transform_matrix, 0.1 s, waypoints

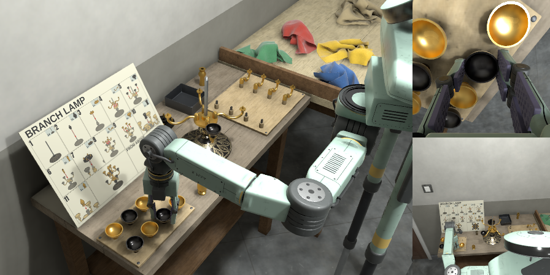R 691 255 37, 0 0 -100, -99 -14 0, 42. Base. Camera 405 1016 981, 17 -75 -64, -97 -24 2
matrix: 0.141 -0.990 0.000 0.691 -0.990 -0.141 -0.004 0.255 0.004 0.001 -1.000 0.037; gripper: 0.042
base: 0.000 0.000 0.000

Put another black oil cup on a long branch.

matrix: 0.150 -0.989 0.008 0.692 -0.989 -0.150 -0.003 0.252 0.004 -0.008 -1.000 0.063; gripper: 0.032
